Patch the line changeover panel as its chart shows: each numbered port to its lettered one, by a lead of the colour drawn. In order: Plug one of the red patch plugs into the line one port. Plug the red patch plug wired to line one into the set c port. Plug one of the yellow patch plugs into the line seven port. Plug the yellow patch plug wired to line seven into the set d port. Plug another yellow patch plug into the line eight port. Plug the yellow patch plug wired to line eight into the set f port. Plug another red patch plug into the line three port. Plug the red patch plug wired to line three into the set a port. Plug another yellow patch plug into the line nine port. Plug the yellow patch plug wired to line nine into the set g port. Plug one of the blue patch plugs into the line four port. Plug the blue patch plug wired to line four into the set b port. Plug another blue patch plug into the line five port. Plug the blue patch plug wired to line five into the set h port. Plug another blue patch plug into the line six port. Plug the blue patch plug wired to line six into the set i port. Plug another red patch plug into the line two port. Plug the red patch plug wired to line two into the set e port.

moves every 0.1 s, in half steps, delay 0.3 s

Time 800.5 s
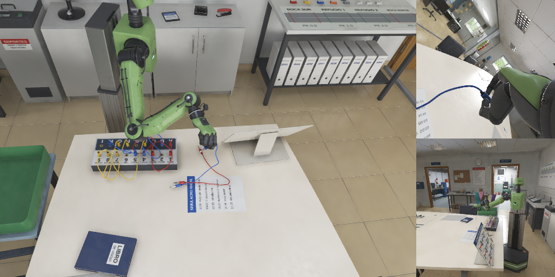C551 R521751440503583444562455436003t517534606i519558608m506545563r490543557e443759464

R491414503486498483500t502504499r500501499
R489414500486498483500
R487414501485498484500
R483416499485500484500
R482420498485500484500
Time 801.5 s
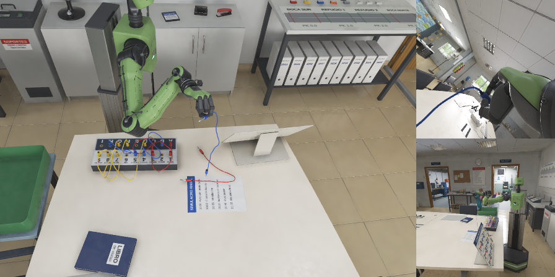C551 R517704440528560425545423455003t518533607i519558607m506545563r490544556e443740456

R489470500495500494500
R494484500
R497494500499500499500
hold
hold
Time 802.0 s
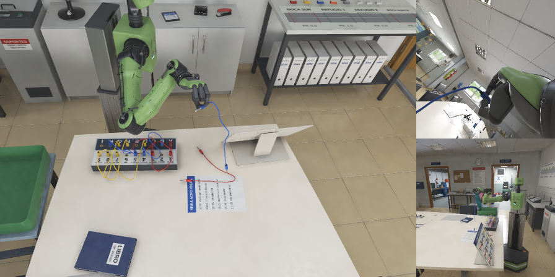C551 R514692440532551420538416461003t519533607i519558607m506545563r490544556e441734454

hold
hold
hold
hold
hold
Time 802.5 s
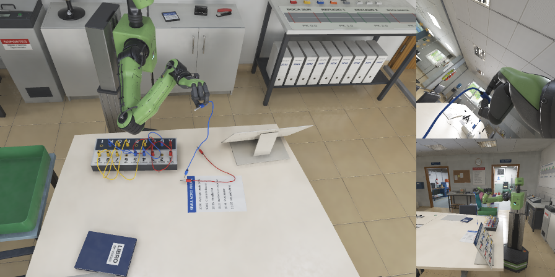C551 R513691440532550420537416462003t519533607i519558607m506545563r490544556e441733454

hold
hold
hold
hold
Rt500505498
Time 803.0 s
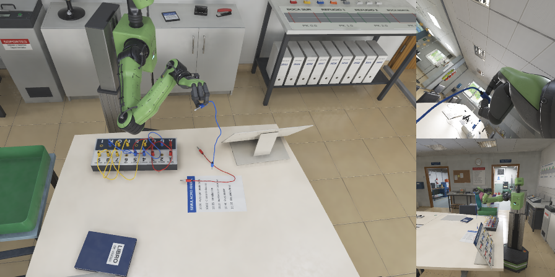C551 R513691440532550420537416462003t519533607i519558607m506545563r490544556e441733454

hold
hold
hold
hold
hold
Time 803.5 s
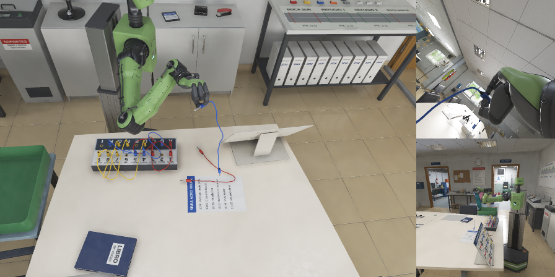C551 R513691440532550420537416462003t518533607i519558607m506545563r490544556e441733454

hold
hold
hold
hold
hold
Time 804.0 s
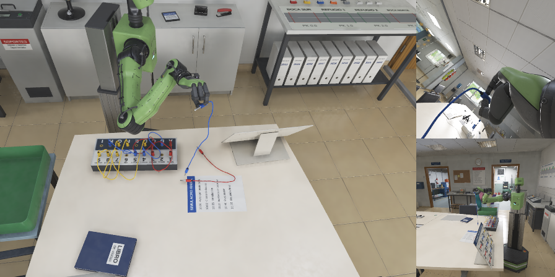C551 R513691440532550420537416462003t518533607i519558608m506545563r490544556e441733454

hold
hold
hold
hold
hold
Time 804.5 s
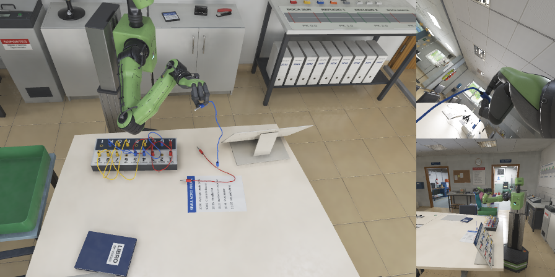C551 R513691440532551420537416462003t518533607i519558608m506545563r490544556e441733454

hold
hold
hold
hold
hold
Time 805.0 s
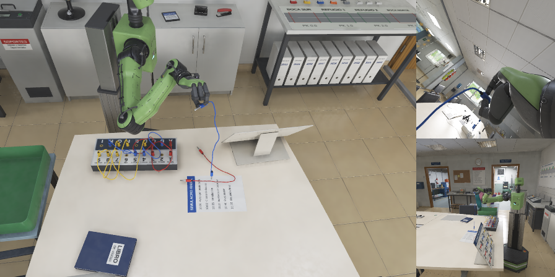C551 R513691440532551420537416462003t518533607i519558608m506545563r490544556e441733454

hold
hold
hold
hold
hold
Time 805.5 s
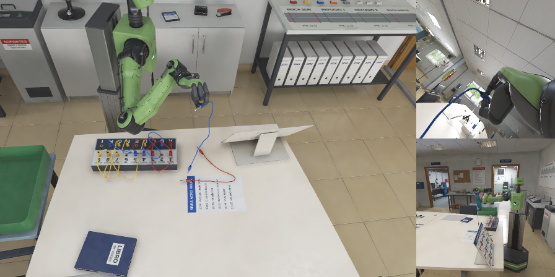C551 R513691440532550420537416462003t518533607i519558608m506545563r490544556e441733454

hold
hold
hold
hold
hold
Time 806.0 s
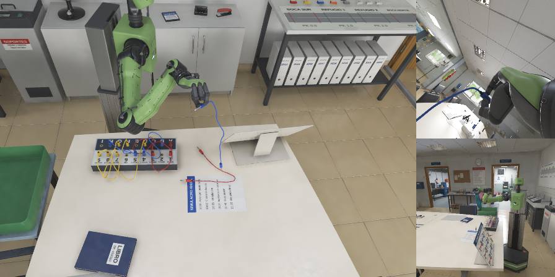C551 R513691440532550420537416462003t518533607i519558608m506545563r490544556e441733454

hold
hold
hold
hold
hold
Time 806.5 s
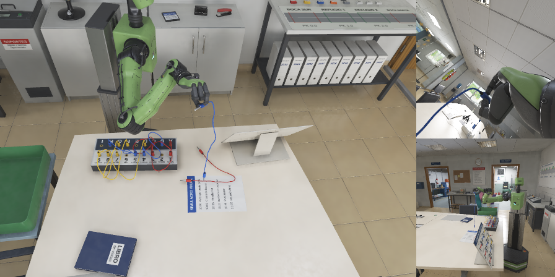C551 R513691440532551420537416462003t518533607i519558608m506545563r490544556e441733454

hold
hold
hold
hold
hold
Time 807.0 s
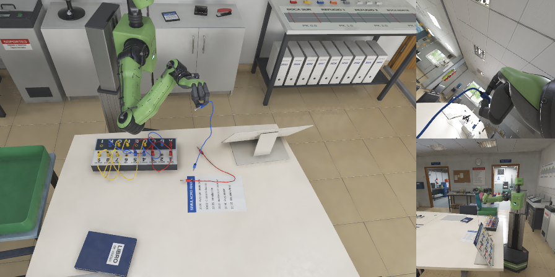C551 R513691440532550420537416462003t518533607i519558608m506545563r490544556e441733454

hold
hold
hold
hold
hold
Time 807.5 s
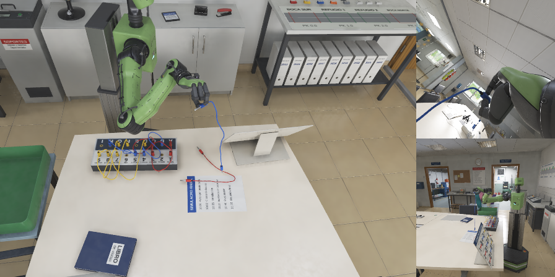C551 R513691440532550420537416462003t518533607i519558608m506545563r490544556e441733454

hold
hold
hold
hold
hold
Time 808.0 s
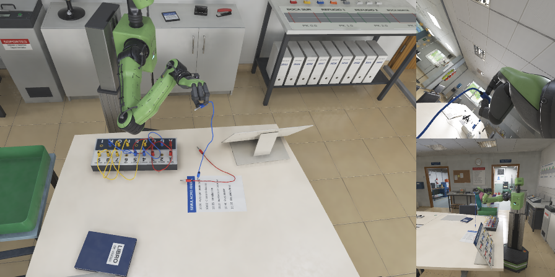C551 R513691440532551420537416462003t518533607i519558608m506545563r490544556e441733454

hold
hold
hold
hold
hold
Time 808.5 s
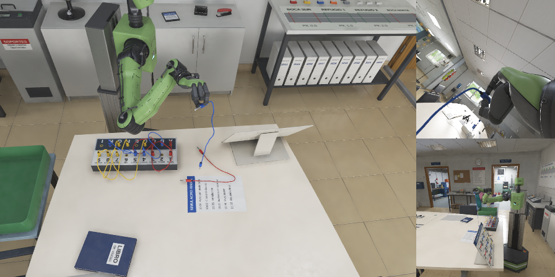C551 R513691440532550420537416462003t518533607i519558608m506545563r490544556e441733454

hold
hold
hold
hold
hold
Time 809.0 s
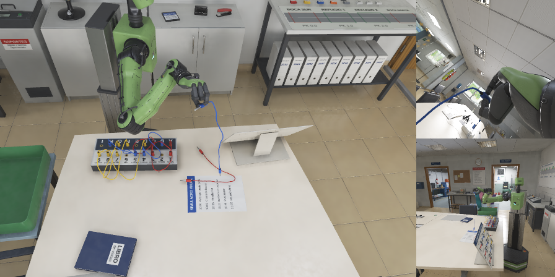C551 R513691440532551420537416462003t518533607i519558608m506545563r490544556e441733454

hold
hold
hold
hold
hold
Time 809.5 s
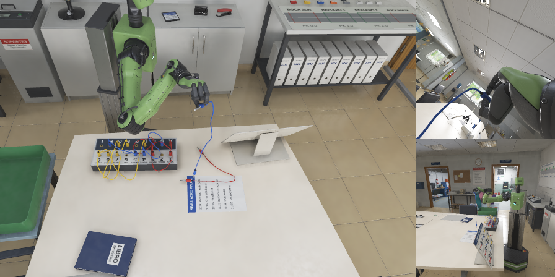C551 R513691440532550420537416462003t518533607i519558607m506545563r490544556e441733454

hold
hold
hold
hold
hold
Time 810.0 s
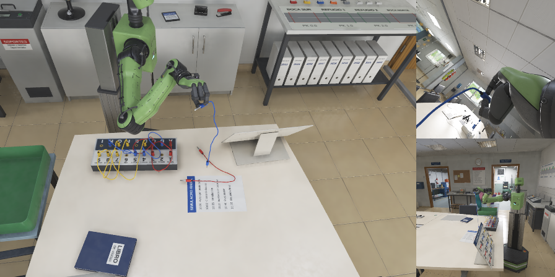C551 R513691440532550420537416462003t518534607i519558607m506545563r490544556e441733454

hold
hold
hold
hold
hold
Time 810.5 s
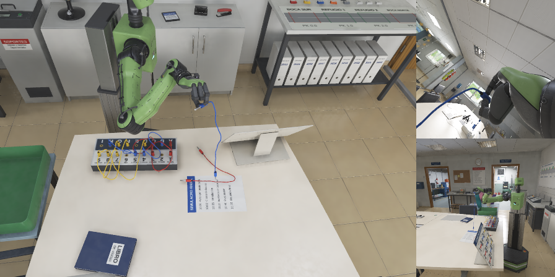C551 R513691440532551420537416462003t518534607i519558607m506545563r490544556e441733454

hold
hold
hold
hold
R501486501500498494500
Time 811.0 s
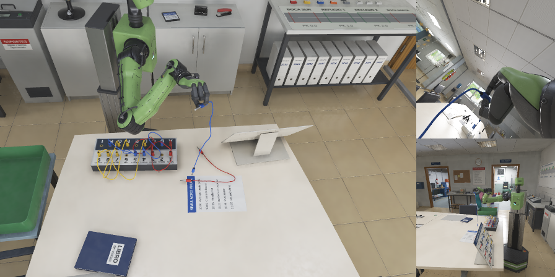C551 R513691440532550420537416462003t518534607i519558607m506545563r490544556e441733454

R503472500499496490500
R503462500499496487500
R501456499498494486500
R501448499496494481500
R500440500496492479500
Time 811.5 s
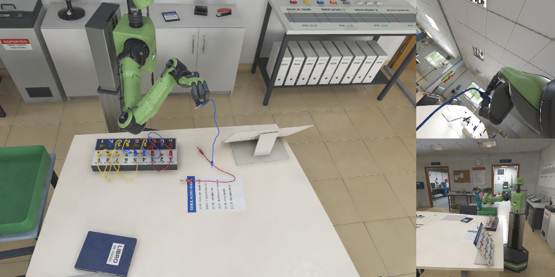C551 R514688440535549420535414462003t518534607i519558607m506545563r490544556e442733454

R499438501496492479500
R497442500496492479500
R496448501496494481500
R496454501496494484500
R496462501498494486500
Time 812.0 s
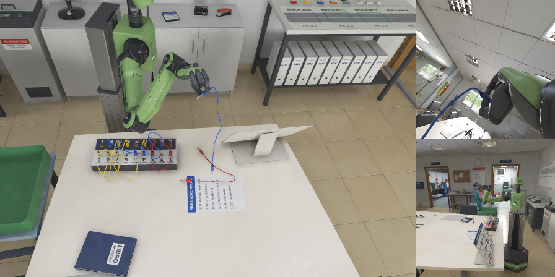C551 R514673440548540422522409466003t518534607i519558608m506545563r490544556e447732455

R496472501499496490500
R497484500497498494500
hold
hold
hold
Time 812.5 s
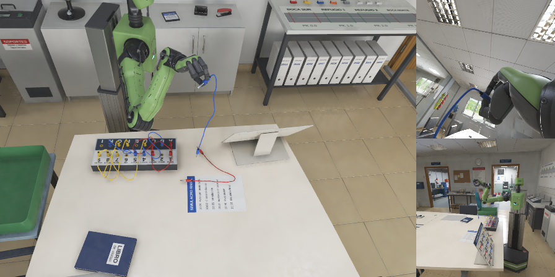C551 R514661440557532424511406469003t518534607i519558608m506545563r490544556e451730456

hold
hold
hold
hold
hold
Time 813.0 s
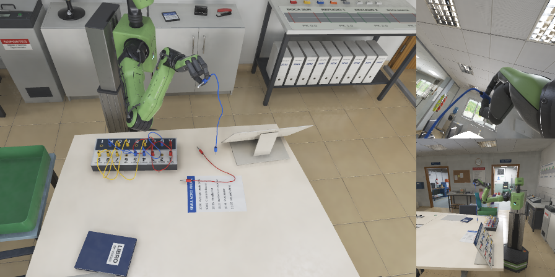C551 R514661440557530424510405470003t518534607i519558608m506545563r490544556e450730455

B496500501
B487500502
B475500504
R490496504501500499500 B464500506
B455500509
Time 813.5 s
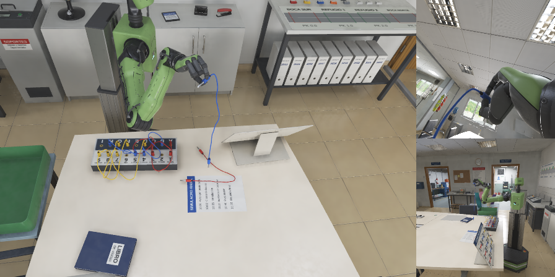C551 R514661440557530424510405470003t518534607i519558608m506545563r490544556e449730455

B447499510
B441499511
B437499511
Rt501506497 B435499511
B436499511
